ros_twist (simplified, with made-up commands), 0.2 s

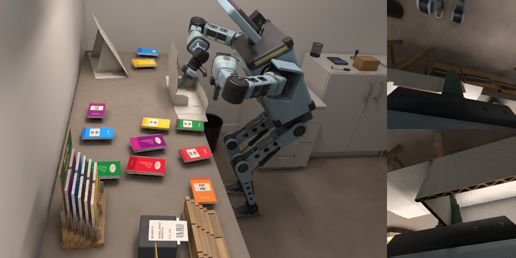R 496 -109 24, 50 1 -86, -2 100 0, 3. L 343 128 67, 4 0 -100, -2 100 0, 0. Base. Camera 807 1685 882, -19 -82 -53, -98 17 10

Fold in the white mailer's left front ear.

right_twist: {linear: {x: 0.000, y: 0.000, z: 0.000}, angular: {x: 0.00, y: 0.00, z: 0.00}}
right_gripper: {position: 0.000}
left_twist: {linear: {x: 0.010, y: 0.016, z: -0.121}, angular: {x: -0.02, y: -0.13, z: 0.00}}
left_gripper: {position: 0.000}
cmd_vel: {linear: {x: 0.000, y: 0.000}, angular: {z: 0.00}}
